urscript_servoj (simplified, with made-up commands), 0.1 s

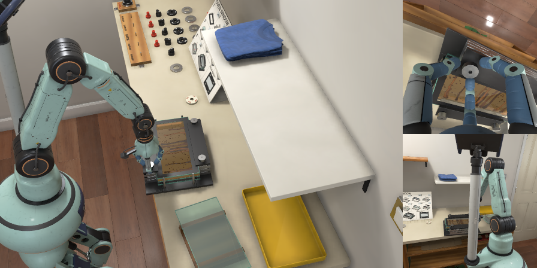R joints -6 16 131 -2 26 -74, 342 37 94, 0 0 -100, 15 99 0, 37, tips 0 -26 146, 23 14 147, -23 13 146. Torso joints 284. Base. Camera 296 -1136 1491, 14 67 -73, 97 -24 -3
servoj([-0.1035, 0.2746, 2.2898, -0.0277, 0.4460, -1.2892])
rq_move(188)
set_thumb([0.000, -0.026, 0.146])
set_index([0.023, 0.014, 0.147])
set_middle([-0.023, 0.013, 0.146])
set_torso([0.284])
set_base([0.000, 0.000, 0.0000])

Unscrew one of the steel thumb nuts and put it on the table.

servoj([-0.1028, 0.2732, 2.2926, -0.0242, 0.4413, -0.8265])
set_thumb([0.000, -0.027, 0.146])
set_index([0.023, 0.013, 0.147])
